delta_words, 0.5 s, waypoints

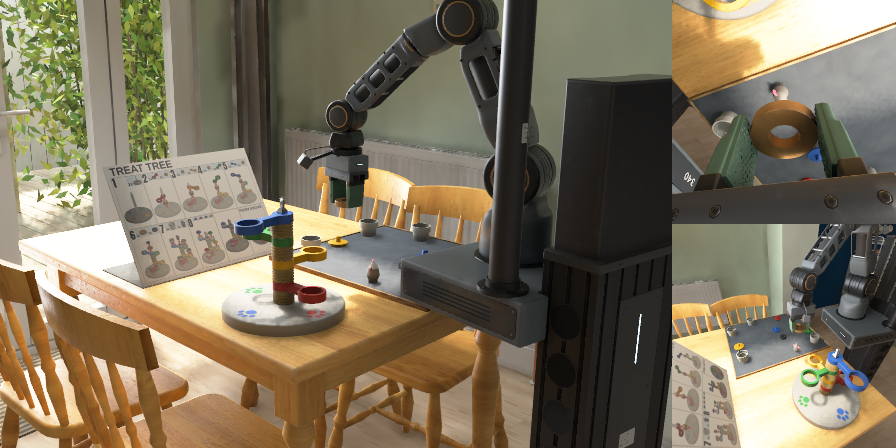R 24 379 1660, 0 100 0, -58 0 82, 51. Base. Camera 592, 0 25 97, 100 0 0

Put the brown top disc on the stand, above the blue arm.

R left 116 up 65 near 133 ccw 19 close 10 B500500500
